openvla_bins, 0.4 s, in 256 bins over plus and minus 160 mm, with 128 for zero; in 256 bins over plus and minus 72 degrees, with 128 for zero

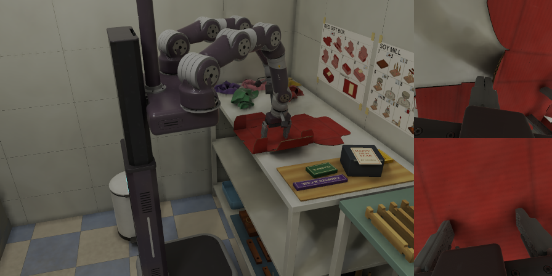R 297 -6 1594, -2 77 63, 96 -16 23, 94. L 336 -144 1773, 13 98 14, 26 10 -96, 0. Base. Camera 768, -3 -88 -47

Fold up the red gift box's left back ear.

128 128 128 128 128 128 255 139 142 91 140 126 130 14 128 128 128
